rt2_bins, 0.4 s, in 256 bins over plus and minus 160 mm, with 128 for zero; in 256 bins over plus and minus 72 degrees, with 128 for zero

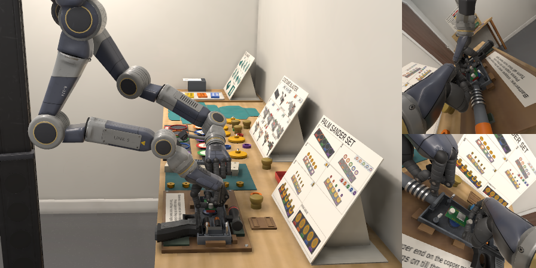R 398 -285 26, 8 -2 -100, 96 -26 8, 6, tips 18 31 106, 19 61 108, 6 44 68, -10 41 60, -21 40 55. L 438 -176 45, -10 -37 -92, 24 89 -39, 0, tips 21 -44 80, 17 -51 125, 6 -44 74, -10 -40 66, -22 -39 59. Base. Camera -35 -1524 614, 30 92 -27, 95 -30 1

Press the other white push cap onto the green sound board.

0 128 127 138 128 128 128 242 128 128 128 127 128 128 128 128 131 128 128 129 127 127 131 128 128 128 128 128 128 255 128 128 128 128 128 128 128 128 128 128 128 128 128 128 128 128 128 128
